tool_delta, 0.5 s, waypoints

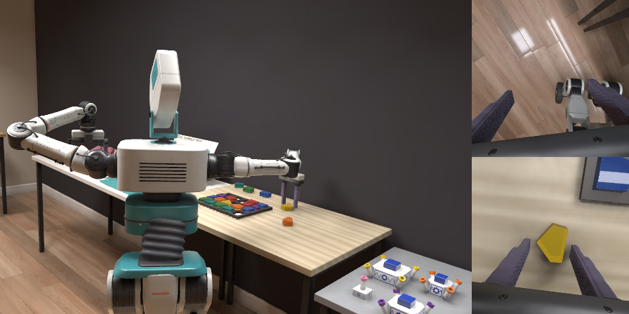R 309 626 2058, 0 100 0, -67 0 75, 68. L -623 429 1789, 0 100 0, 92 0 40, 128. Base. Camera 656, 1 19 98, 100 -5 0

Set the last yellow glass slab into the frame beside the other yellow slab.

R500500500500500500472 L500500500
